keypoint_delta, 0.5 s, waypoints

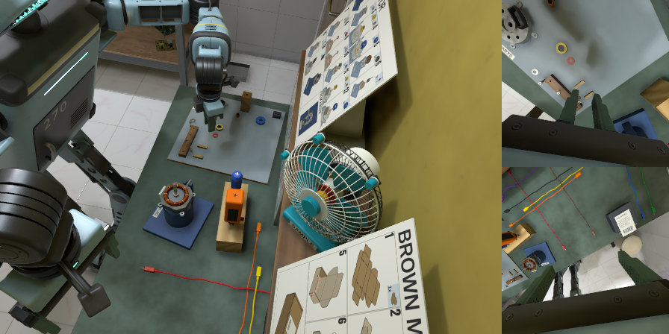R -191 519 154, 0 100 0, -45 0 -89, 110. L -55 813 750, 0 100 0, 40 0 -92, 25. Base. Camera 943, 7 81 59, 100 -9 0

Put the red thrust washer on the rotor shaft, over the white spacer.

R500500500 L515587557508501500491501501
